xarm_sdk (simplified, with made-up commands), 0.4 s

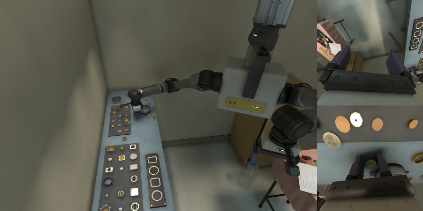R 128 -685 17, -1 0 -100, -78 -63 0, 37. L 580 62 386, 0 0 -100, 0 -100 0, 94. Camera 1078 -129 914, -74 -30 -60, -36 93 -1
right.set_servo_cartesian([128.1, -684.6, 17.3, 179.7, 0.3, -51.3])
right.set_gripper_position(333)
left.set_servo_cartesian([580.1, 61.7, 385.9, -180.0, 0.0, 0.1])
left.set_gripper_position(850)

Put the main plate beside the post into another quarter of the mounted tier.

right.set_servo_cartesian([128.4, -685.1, 13.6, 179.8, 0.2, -51.3])
right.set_gripper_position(225)
left.set_servo_cartesian([580.1, 61.6, 386.0, -180.0, 0.0, 0.2])
